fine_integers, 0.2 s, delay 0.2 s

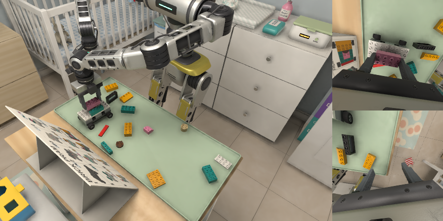R 350 -245 113, 0 0 -100, 50 -87 0, 76. L 490 -52 106, 0 0 -100, -100 -2 0, 63. Base. Camera 789 657 787, -52 -48 -71, -71 71 4
34993,-24474,11304,30327,8057,20,7551,49046,-5236,10621,22452,-21943,43,6252,0,0,0

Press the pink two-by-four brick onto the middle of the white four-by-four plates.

34984,-24470,11281,30329,8060,18,7551,49112,-5190,9111,22445,-21950,60,5259,-5,7,1
